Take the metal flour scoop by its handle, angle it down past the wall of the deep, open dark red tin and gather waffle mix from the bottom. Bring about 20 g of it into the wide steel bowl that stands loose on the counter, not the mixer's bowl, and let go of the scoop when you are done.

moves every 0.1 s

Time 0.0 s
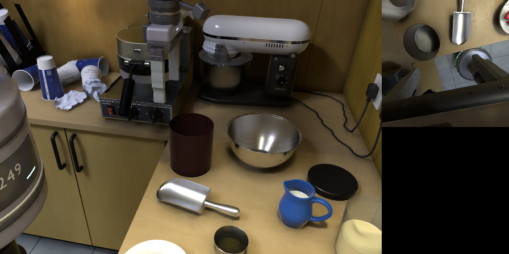C533 R487583416500600500480500402110e432462392

R500500500500500500460
R504502496500501501460
R510505490500502502460
R519510482501504503500
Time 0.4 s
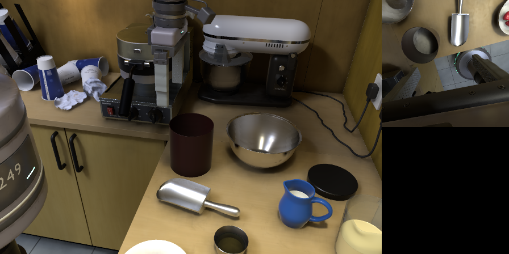C533 R490584413498600500478500402100e434463392

R526515475501505504500
R529520471501506504463
R530523470501506504500
R529525471501506504500
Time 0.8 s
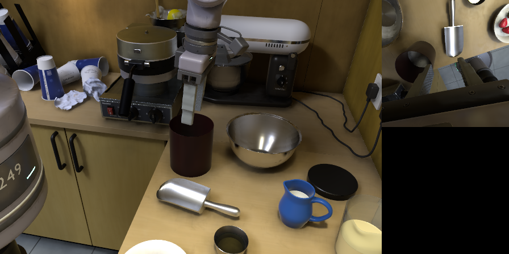C533 R501592402491600503470500405052e447473386

R529527472501505504500
R527530473501505503500
R526533475501505503500
R524535477501504502500
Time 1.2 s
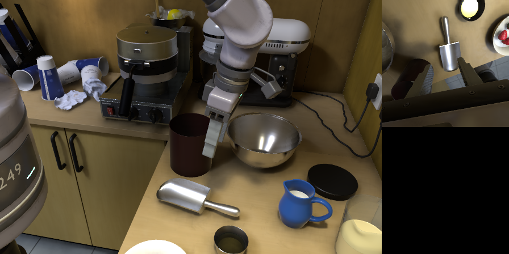C533 R513605390484599506463499407052e460490380

R522537479501503501500
R519538482501503501500
R517540484
R515541487500501500500
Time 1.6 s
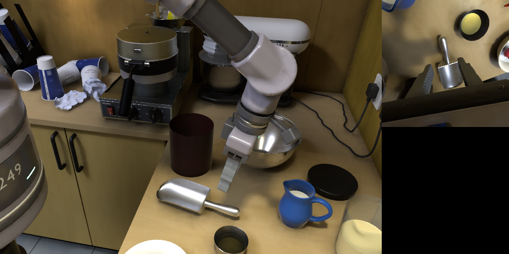C533 R522621382481598508459500409052e468510375

R511541491500501500500
R506537495500501499500
R502531498500501499500
R501523500
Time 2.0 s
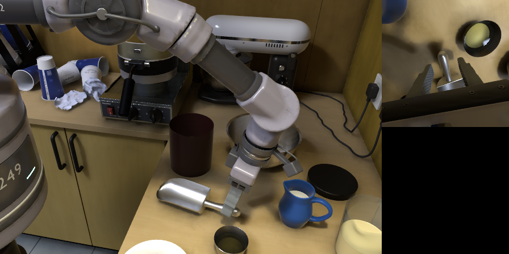C533 R524638380480598509457500410052e471527373

R501516501
R501509501
hold
R500500500
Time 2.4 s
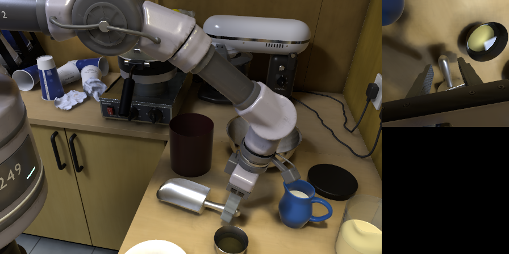C533 R524642380481598509457500409052e471532373

hold
R500500500500500500484
R499504501
R498511501
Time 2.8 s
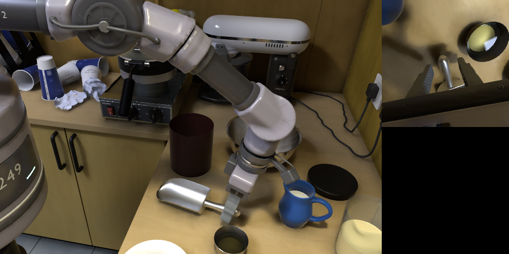C533 R524643380481598509458500409052e471532373

R498514501
R499512501
R500507501
hold
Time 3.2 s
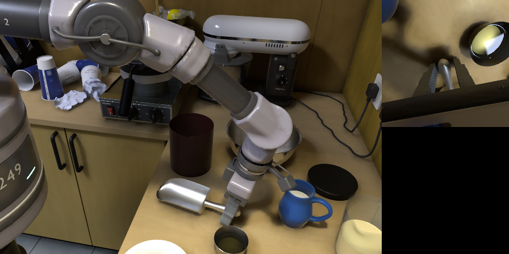C533 R524647380481598509458500409036e470536373

hold
R500500500500500500485
hold
hold
hold
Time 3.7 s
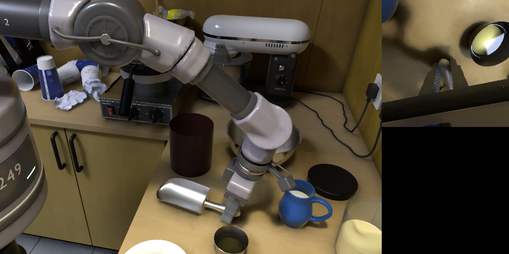C533 R524647380481598509458500409022e470536373

R500498500
R499492501
R497483502
R494471504
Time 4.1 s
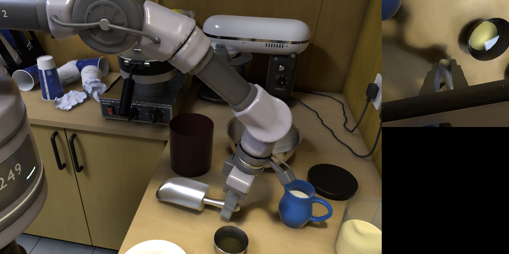C533 R523644381481598509457500410023e471531374

R490462507
R486457510
R481457511
R478462511
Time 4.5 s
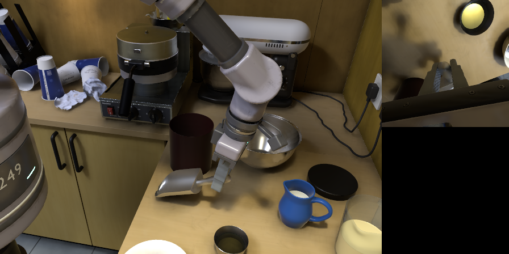C533 R516624385482598509457500410023e468509376

R478469511500500501490
R483479508500500501490
R489488505500500501490
R495495502
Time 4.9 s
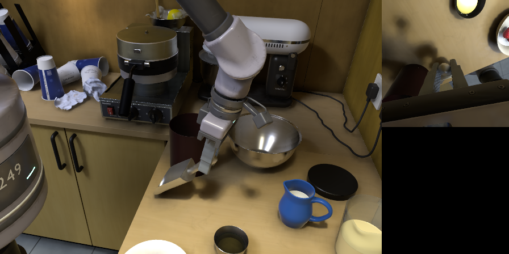C533 R510616388482598508457500410022e463496378

hold
hold
hold
hold
R498490501500500498500
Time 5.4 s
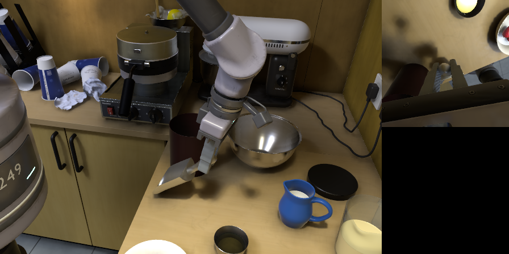C533 R510616388482598508457500410021e463496378

R495478502499500496500
R492466503497500495500
R492459503497501495500
R495453501498505496500
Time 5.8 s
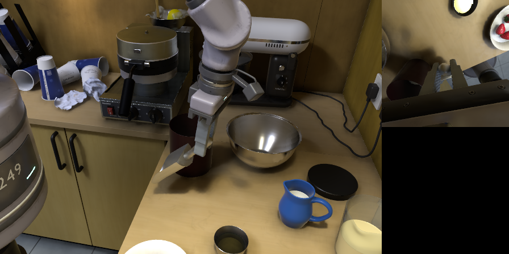C533 R507603389490599506457501410021e455482379

R497450498498509498500
R498449497498513499500
R499451498498516499500
R499457498497517499500
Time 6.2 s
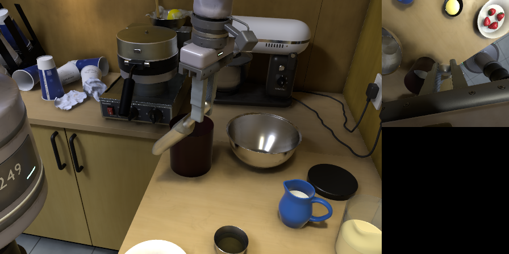C533 R506584388494600504444500417021e444469378

R499465499497517499500
R498477502497517499500
R496487505496516498500
R495492508494516496500
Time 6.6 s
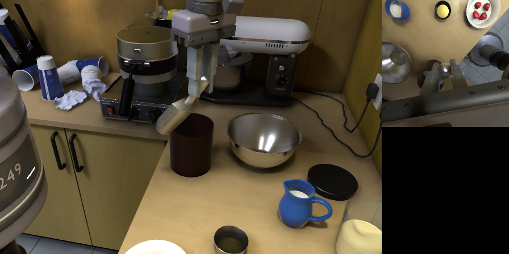C533 R505571389498600500422499437021e437463379

R495492511493515496500
R495492514492514496500
R495492516492514495500
R495492519491514496500
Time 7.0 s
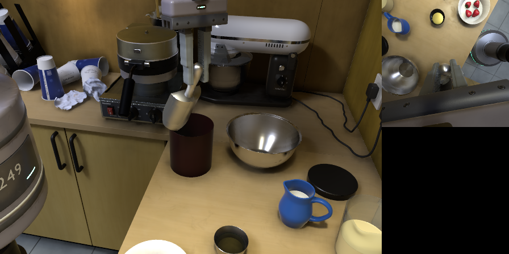C533 R503568394504599489411498454021e432460385

R495492521490513496500
R498493524489513496500
R499494525488512496500
R500494527487511496500
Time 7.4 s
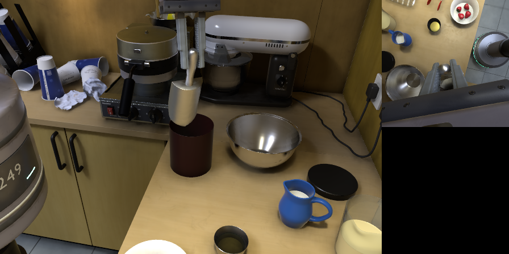C533 R501564405507595470403499475021e432463395

R501495529487511497500
R503497529487510497500
R504498526488508498500
R503499521491506499500
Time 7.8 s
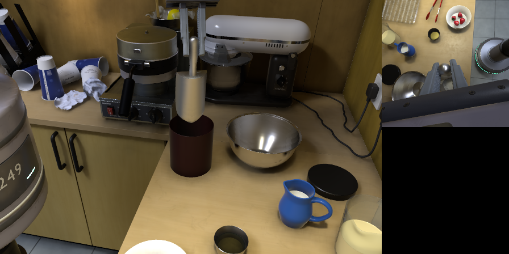C533 R502562417505587451401500490021e437473408

R502500514494504499500
R501501507496502499500
hold
hold
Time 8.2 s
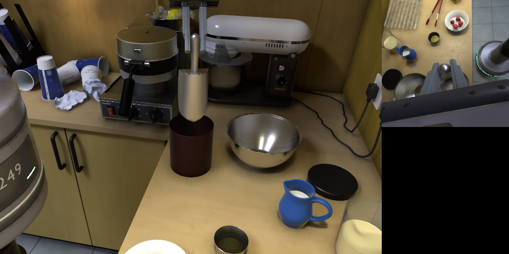C533 R502562421504583445400501494021e440479413

hold
hold
R500509501499500500500
R500520502497500500500
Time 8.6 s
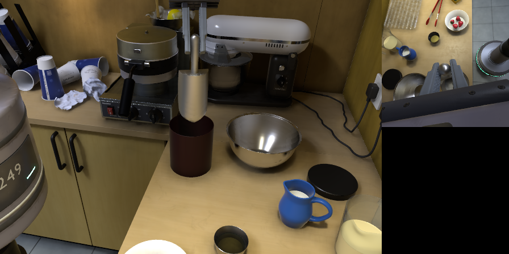C533 R502564421504583444400501494021e440480414

R500532504496500499500
R500540504496500499500
R500544503496500499500
R500544502
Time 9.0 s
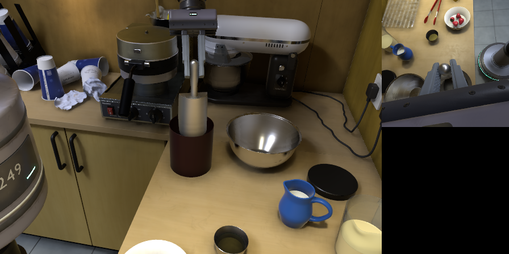C533 R502580422505579439400501494021e444490420

R500540502499500500500
R500534501
R500529499502499500500
R501524497504497500500
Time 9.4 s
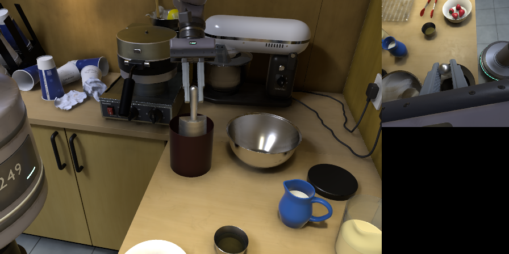C533 R502595423505578438400501494021e447499422

R502516495507495502500
R504508494510492504500
R505504494511490506500
R506502496511489508500
